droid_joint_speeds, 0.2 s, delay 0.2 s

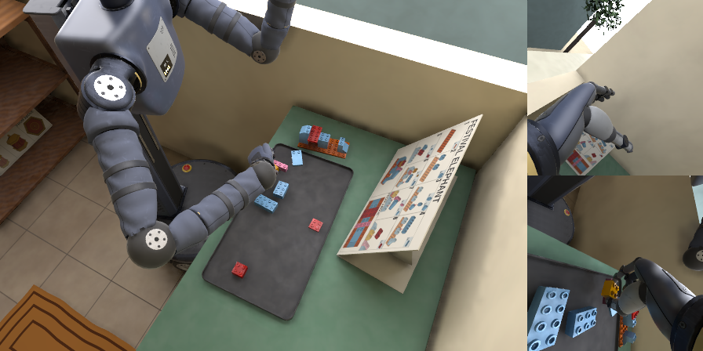R joints 57 59 -86 112 107 -44 -110, 405 -124 840, 40 35 -85, -67 74 -1, 14, tips 14 26 124, 20 66 125, 6 44 67, -10 40 60, -21 39 54. L joints 58 -11 -2 109 25 -83 83, 601 8 1360, 30 -95 -1, -95 -30 5, 96, tips 15 12 123, 21 -106 124, 4 -106 125, -13 -107 122, -28 -104 102. Torso joints 706. Camera 520 -726 1785, -12 51 -85, 99 14 -5

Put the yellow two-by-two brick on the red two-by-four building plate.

[0.22, -0.23, -0.11, 0.15, -1.03, 0.32, 1.60, 1.00, 0.000, 0.000, 0.000, 0.000, 0.000, 0.000, 0.000, 0.000, 0.000, 0.000, 0.000, 0.000, 0.000, 0.000, 0.000, 0.00, 0.00, 0.00, 0.01, 0.00, -0.01, 0.00, 0.00, 0.000, 0.000, 0.000, 0.000, 0.000, 0.000, 0.000, 0.000, 0.000, 0.000, 0.000, 0.000, 0.000, 0.000, 0.000, 0.000]
